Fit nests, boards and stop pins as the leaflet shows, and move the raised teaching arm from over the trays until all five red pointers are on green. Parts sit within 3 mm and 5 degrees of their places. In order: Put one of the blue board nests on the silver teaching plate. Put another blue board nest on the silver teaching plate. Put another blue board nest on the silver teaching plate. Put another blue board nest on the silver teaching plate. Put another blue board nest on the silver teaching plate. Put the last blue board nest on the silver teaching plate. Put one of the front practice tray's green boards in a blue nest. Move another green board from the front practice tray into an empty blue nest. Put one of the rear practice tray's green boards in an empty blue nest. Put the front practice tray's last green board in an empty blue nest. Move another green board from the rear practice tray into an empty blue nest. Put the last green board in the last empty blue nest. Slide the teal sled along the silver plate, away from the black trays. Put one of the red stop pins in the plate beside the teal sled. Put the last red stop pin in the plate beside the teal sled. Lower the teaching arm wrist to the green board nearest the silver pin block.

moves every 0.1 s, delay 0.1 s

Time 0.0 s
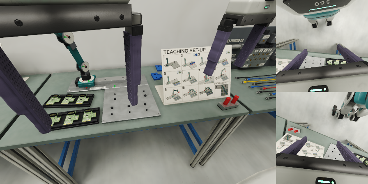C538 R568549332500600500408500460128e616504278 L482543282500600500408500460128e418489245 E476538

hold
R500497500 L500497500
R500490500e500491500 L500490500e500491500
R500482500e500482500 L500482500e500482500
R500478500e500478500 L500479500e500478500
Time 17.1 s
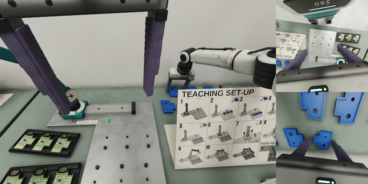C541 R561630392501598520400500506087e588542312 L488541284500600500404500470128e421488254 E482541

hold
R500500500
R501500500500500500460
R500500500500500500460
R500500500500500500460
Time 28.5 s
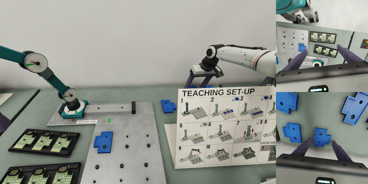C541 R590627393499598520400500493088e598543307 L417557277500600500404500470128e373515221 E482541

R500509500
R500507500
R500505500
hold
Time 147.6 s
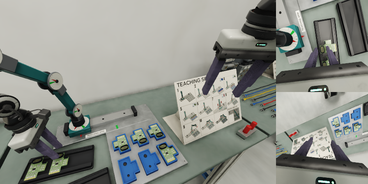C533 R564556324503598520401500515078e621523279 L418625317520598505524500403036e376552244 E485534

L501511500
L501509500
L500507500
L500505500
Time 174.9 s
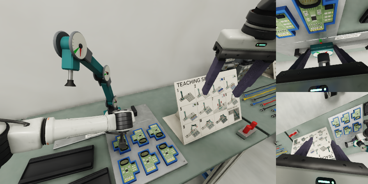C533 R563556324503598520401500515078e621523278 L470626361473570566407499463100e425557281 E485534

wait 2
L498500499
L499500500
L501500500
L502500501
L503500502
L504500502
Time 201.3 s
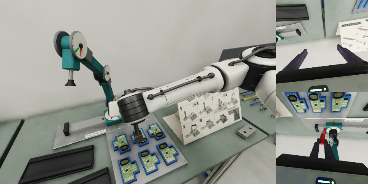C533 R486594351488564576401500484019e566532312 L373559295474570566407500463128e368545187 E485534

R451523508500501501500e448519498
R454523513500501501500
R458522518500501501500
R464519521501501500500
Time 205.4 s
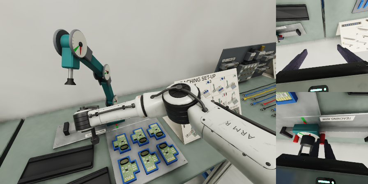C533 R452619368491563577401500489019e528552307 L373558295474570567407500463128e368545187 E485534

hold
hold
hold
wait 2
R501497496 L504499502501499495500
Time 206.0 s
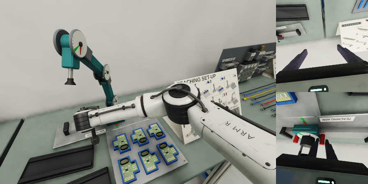C533 R452620368491563577401500489027e528552307 L373558295474570566407500463128e368545187 E485534

R501493492 L509498505501498489460
R503488486e505488503 L517496508501497481460
R506484481 L523495511501496474460e498495511
R515483480 L526493512499495470500
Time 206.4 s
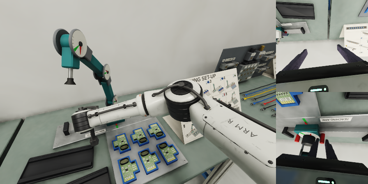C533 R452616364491563577401500489027e529549308 L377556297484573567409515461128e367544189 E485534

R526482481 L528492512498495468460
R538484483 L529493512496495468461
R546483487 L528492512494495468500
R550482491 L528491512492495469500
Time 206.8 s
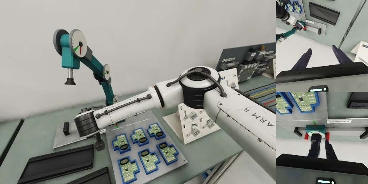C533 R463609356491563577401500488027e540542311 L389554302514576564429553453088e366541195 E485534

R550481494e548482504 L528491512490495469500
R550480495e548480500 L528491511488495470500
R551479497499501499500e550482496 L527491511487495471500
R551479499e551484492 L527490510485496472500
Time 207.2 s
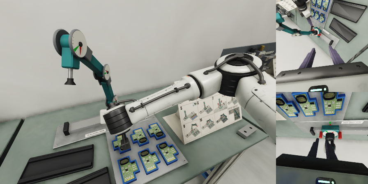C533 R485601352490563577401499488027e561535313 L401550307544571555464570438057e366538204 E485534

R551479500e553487488 L527490510483497472500
R550478500e554490484 L527490510482498473500
R550478500e555490478 L527490510480499475500
R550479501e554493473 L526489510479500476500e505496530
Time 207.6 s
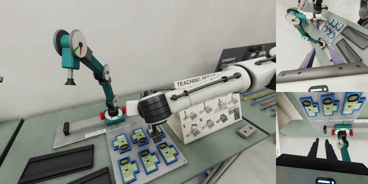C533 R507592351491564577401500488027e585529308 L413546312570559541496560420057e366536215 E485534

R551480502e554499469 L525489510478501476500e507496530
R551481503e552504464 L525488510476502478500
R551483503e550509460 L525489509475503479500
R552487504e546515457 L525488509475504481500
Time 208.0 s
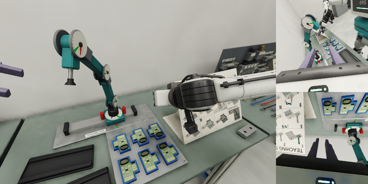C533 R529582352491564577401500488027e609528294 L424541316588542521510527404057e370535230 E485534

R552490505 L524487509474505482500
R553496505 L524488509473507483500
R554500505 L523489509473509484500
R554504503 L523489508476509487500
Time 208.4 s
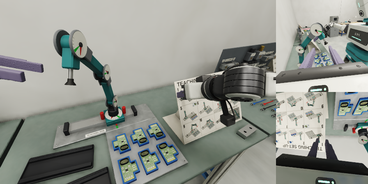C533 R552578354491564576401500488027e627537274 L435536320598520501504484401057e377536246 E485534

R553507501 L523490506479508489500
R553509499 L523493503485506493500
R553510499e508529455 L522496500492503496500
R551510499 L517498499
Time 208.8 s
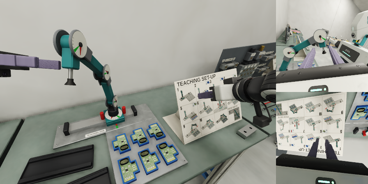C533 R575581354491564577401500489027e636549252 L445532322599502485488455412057e386540258 E485534

R546509499 L510499499
R535508498 L504500499
R523504499 L501501500500500500500
R511501500
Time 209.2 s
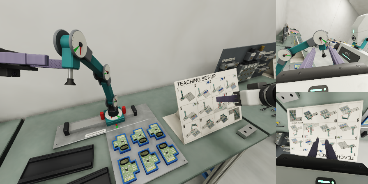C533 R595585353491564577401500488027e636558238 L450531322599500485486453413057e385540258 E485534

R504501500 L500500500
hold
R500500500
hold
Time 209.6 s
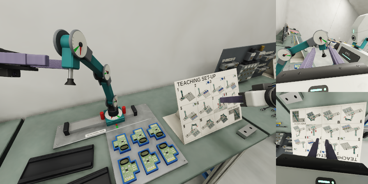C533 R598585353491564577401500489027e636558236 L451531322599500484486453413057e385540258 E485534

hold
L503500499
L506500499499500500500
L510500498
L513500496498499500500
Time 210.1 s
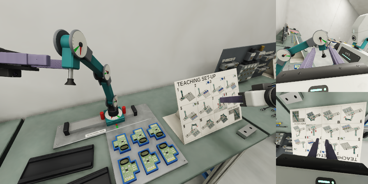C533 R598585353492564577401500489027e636558236 L452531321599500484486452413057e385540257 E485534

L514500496
L514500497e498496497
L513500498
L512500499
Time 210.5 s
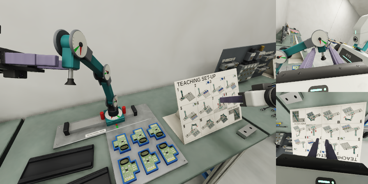C533 R598585353492564577401500489027e636558236 L458531320599500485487451414057e384539256 E485534

L508500499
L505500499
hold
L501500500
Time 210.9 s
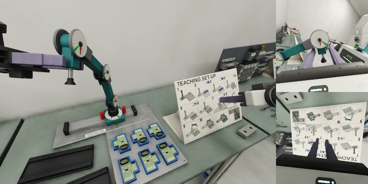C533 R598585353492564577401500489027e636558236 L462531319599500485487451414057e384539255 E485534

L500500500500500500460
L500500500500500500460
L500500500500500500460
hold
L500500500500500500460
L500500500500500500466
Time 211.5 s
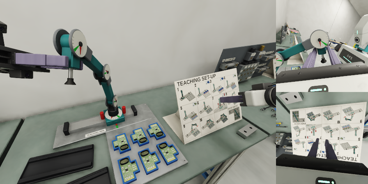C533 R598585353492564577401500489027e636558236 L462531319599500485487451414034e383539255 E485534

hold
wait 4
L505500500500498500500
L510500500500495500500
L518500500500491500500
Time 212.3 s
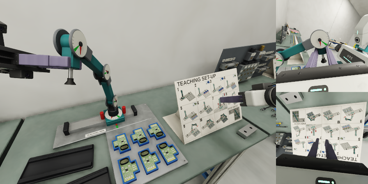C533 R598585353492564577401500489027e636558236 L463531319599500486488451414032e383539255 E485534

L524500501500487500500
L531500503499483500500
L535500505499481500500
L536500508500481500500
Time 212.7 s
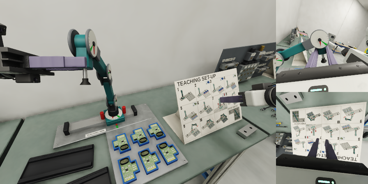C533 R598585353492564577401500489027e636558236 L473531320600500506505451413032e377539247 E485534

L535500511500481500500e498492495
L534500514500481501500
L534500516500481501500
L532500519500481501500
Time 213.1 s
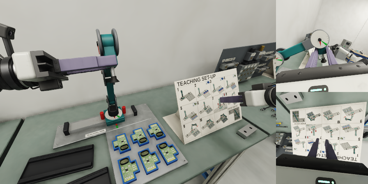C533 R598585353492564577401500489027e636558236 L488531324593500537532450419032e375537243 E485534

L531500521500481501500
L529500524500482500500
L527500525500482501500
L522500523500485501500
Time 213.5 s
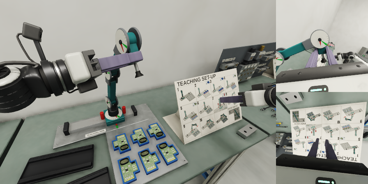C533 R598585353492564577401500489027e636558236 L501531333577500564555450433032e384528253 E485534

L516500519500489501500
L511500513500493501500
L507501508500496501500
L505502503499499500500
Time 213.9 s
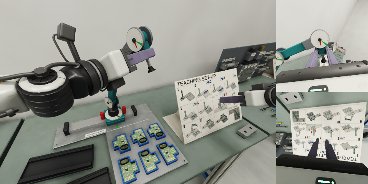C533 R598585353492564577401500489027e636558236 L509531340563500578567450445032e396522263 E485534

L505504500
L508507496497501498500
L511510494496501496500
L513513492495501495500
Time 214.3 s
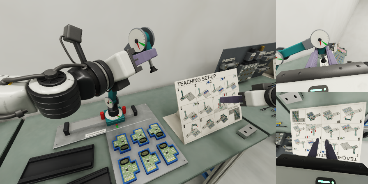C533 R598585353492564577401500489027e637558236 L510532341561499579568449447032e398522265 E485534

L513515491495501495500
L513517491495501495500
L512517492494502495500
L511518492494502494500
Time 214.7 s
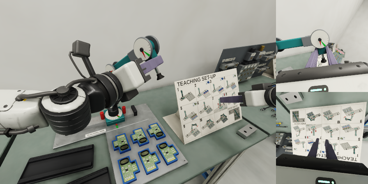C533 R598585353492564577401500489027e636558236 L515537337561499579564442450032e401527269 E485534

L511519493494502494500
L510519493494502494500
L509518494494502494500
L508517495494502495500
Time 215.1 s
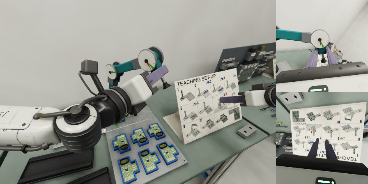C533 R598585353492564577401500489027e636558236 L519543334561499579559434454032e404535272 E485534

L506514497495502496500
L504510498496502497500
L503508498
L504509498498502500500
